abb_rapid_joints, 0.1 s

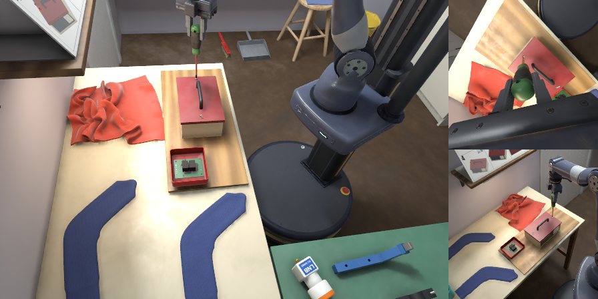R joints 43 32 73 1 76 103, 415 -331 282, 1 1 -100, -55 84 1, 32. Torso joints 501. Base. Camera 857 418 843, -38 -47 -80, -83 55 8
MoveAbsJ [43.4,32.1,72.6,0.7,75.5,103.1], vmax, fine, tool0;
g_MoveTo 32.3;
Set_torso [500.8];
Set_base [0.0,0.0,0.0];

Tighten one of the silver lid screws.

MoveAbsJ [43.4,32.1,72.2,0.6,76.2,80.7], vmax, fine, tool0;
g_MoveTo 0.3;
